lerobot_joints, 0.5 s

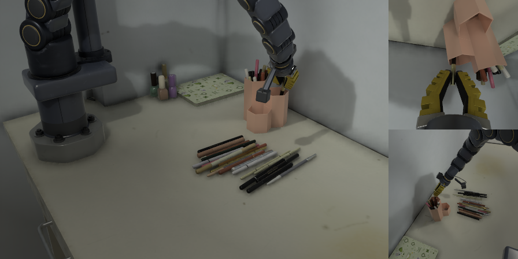R joints -37 19 -9 20 69 18 -107, 229 454 125, -41 52 -75, -89 -39 22, 5. Camera 913 -201 501, -76 45 -47, 53 85 -4
{"j1.pos": -36.9, "j2.pos": 19.4, "j3.pos": -8.6, "j4.pos": 20.2, "j5.pos": 68.6, "j6.pos": 18.1, "j7.pos": -106.6, "grip.pos": 6}

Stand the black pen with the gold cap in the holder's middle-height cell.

{"j1.pos": -37.0, "j2.pos": 19.4, "j3.pos": -8.5, "j4.pos": 20.3, "j5.pos": 68.7, "j6.pos": 18.0, "j7.pos": -107.0, "grip.pos": 20}
